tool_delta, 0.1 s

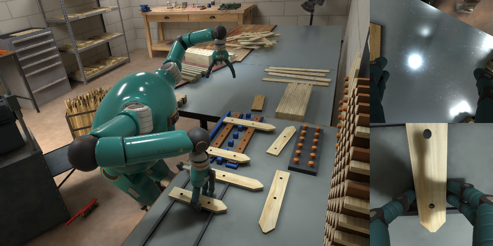R -1 654 624, 0 100 1, 46 -1 89, 46, tips 0 -32 145, 12 31 146, -12 31 147. L 154 547 1445, 0 100 0, -99 0 14, 126, tips 0 75 145, 12 -74 147, -12 -74 147. Base. Camera 691, -5 50 86, 100 9 0

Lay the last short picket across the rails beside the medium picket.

R500500501500500500481t500510498i500493499m500492499 L500500500
